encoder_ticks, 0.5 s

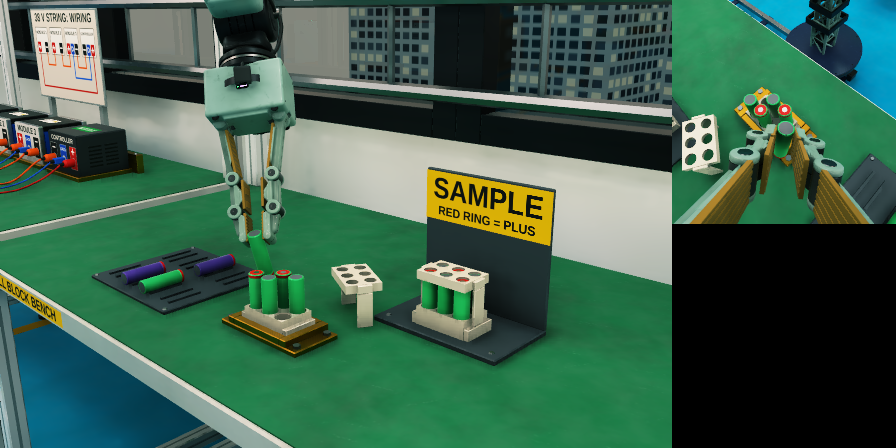R joints 55 61 66 -10 86 2, 446 -702 925, -44 34 -83, 76 63 -15, 20. Torso joints 153. Camera -346 -86 1231, 69 -67 -29, -70 -71 -2
2677,2747,2794,1936,3026,2065,20,153

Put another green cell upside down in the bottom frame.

2703,2822,2697,1947,3175,1932,14,153
